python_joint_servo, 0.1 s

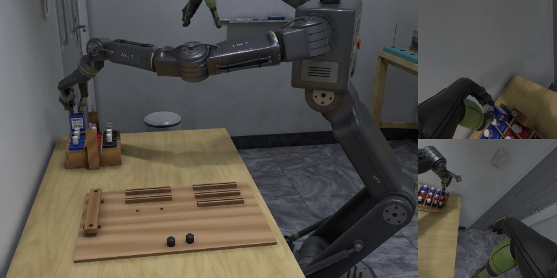R joints 116 10 -80 100 -99 100 -92, 424 52 386, 0 0 -100, 100 0 0, 96, tips 15 -12 123, 21 106 124, 4 106 125, -13 107 122, -28 104 102. L joints 77 28 -60 36 55 -57 14, 728 356 151, 2 0 -100, -99 -15 -2, 7, tips 15 -34 124, 23 -56 125, 6 -57 126, -10 -43 56, -22 -41 51. Torso joints 427. Base. Camera -165 1526 611, 33 -87 -37, -93 -36 0
right.servo_j([2.028, 0.168, -1.392, 1.744, -1.734, 1.746, -1.597])
right.gripper.move(0.096)
right.move_thumb(0.015, -0.012, 0.123)
right.move_index(0.021, 0.106, 0.124)
right.move_middle(0.004, 0.106, 0.125)
right.move_ring(-0.013, 0.107, 0.122)
right.move_little(-0.028, 0.104, 0.102)
left.servo_j([1.349, 0.497, -1.040, 0.632, 0.966, -1.002, 0.249])
left.gripper.move(0.007)
left.move_thumb(0.015, -0.034, 0.124)
left.move_index(0.023, -0.056, 0.125)
left.move_middle(0.006, -0.057, 0.126)
left.move_ring(-0.010, -0.043, 0.056)
left.move_little(-0.022, -0.041, 0.051)
torso.move(0.427)
base.move(0.000, 0.000, 0.000)

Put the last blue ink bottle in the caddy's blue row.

right.servo_j([2.027, 0.169, -1.392, 1.745, -1.734, 1.745, -1.598])
left.servo_j([1.339, 0.496, -1.039, 0.631, 0.962, -0.991, 0.253])
left.gripper.move(0.000)
left.move_thumb(0.015, -0.044, 0.121)
left.move_index(0.022, -0.052, 0.123)
left.move_middle(0.006, -0.050, 0.123)
left.move_little(-0.021, -0.041, 0.051)
